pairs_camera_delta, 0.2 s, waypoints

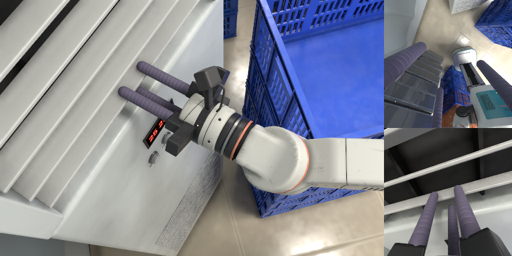R -85 -67 553, -85 -47 25, 41 -88 -24, 40. L -28 426 511, 8 35 93, 52 -81 26, 116. Camera 2007, -8 -35 -93

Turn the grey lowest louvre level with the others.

R: position x=+39 y=+20 z=-12 rotation rx=+0.0 ry=-0.1 rz=+0.0 | L: position x=+1 y=+0 z=-1 rotation rx=+0.0 ry=-0.1 rz=+0.0
